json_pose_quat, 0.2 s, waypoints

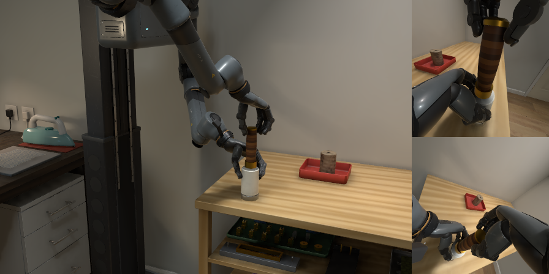R 477 -6 230, 0 0 -100, 51 86 0, 35, tips 16 21 123, 26 73 124, 6 72 125, -15 73 121. L 473 -5 82, 43 -51 -74, -77 -64 0, 48, tips 18 -15 123, 26 -79 125, 6 -81 125, -15 -73 121. Base. Camera 1064 -1260 601, -50 82 -28, 86 52 0
{"right": {"position": [0.477, -0.006, 0.230], "rotation": [0.001, 0.263, 0.965, -0.002], "gripper": 0.035, "thumb": [0.016, 0.021, 0.123], "index": [0.026, 0.073, 0.124], "middle": [0.006, 0.072, 0.125], "ring": [-0.015, 0.073, 0.121]}, "left": {"position": [0.473, -0.005, 0.082], "rotation": [0.152, 0.845, -0.395, 0.327], "gripper": 0.048, "thumb": [0.018, -0.015, 0.123], "index": [0.026, -0.079, 0.125], "middle": [0.006, -0.081, 0.125], "ring": [-0.015, -0.073, 0.121]}, "base": [0.000, 0.000, 0.000]}

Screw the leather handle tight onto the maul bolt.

{"right": {"position": [0.477, -0.007, 0.230], "rotation": [-0.005, 0.017, 1.000, -0.002], "ring": [-0.015, 0.072, 0.121]}, "left": {"position": [0.473, -0.005, 0.081], "rotation": [0.153, 0.845, -0.394, 0.327], "gripper": 0.033, "thumb": [0.020, -0.046, 0.116], "index": [0.026, -0.060, 0.122], "middle": [0.006, -0.069, 0.122], "ring": [-0.016, -0.071, 0.121]}}
